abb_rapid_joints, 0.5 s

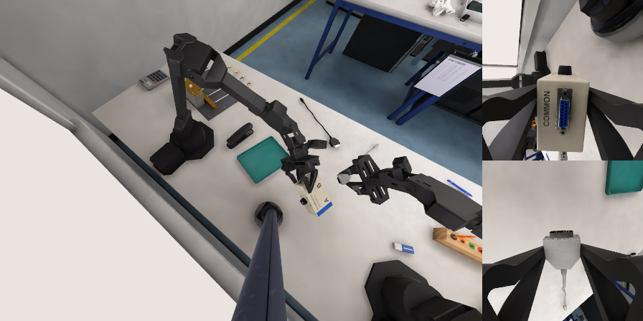R joints 57 -3 122 3 36 77, 267 -136 101, 21 37 -90, 32 85 42, 39. L joints 66 15 108 79 46 -13, 127 -37 134, -44 -75 -50, 16 48 -86, 45. Camera -113 38 646, 33 26 -91, 62 -78 0
T_ROB_R: MoveAbsJ [57.4,-3.1,122.0,2.7,36.0,77.2], vmax, fine, tool0;
T_ROB_R: g_MoveTo 38.9;
T_ROB_L: MoveAbsJ [66.3,15.4,108.0,78.8,45.6,-13.1], vmax, fine, tool0;
T_ROB_L: g_MoveTo 45.0;

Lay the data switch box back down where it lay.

T_ROB_R: g_MoveTo 34.5;
T_ROB_L: MoveAbsJ [66.9,16.1,108.0,78.7,43.8,-11.0], vmax, fine, tool0;
T_ROB_L: g_MoveTo 40.6;
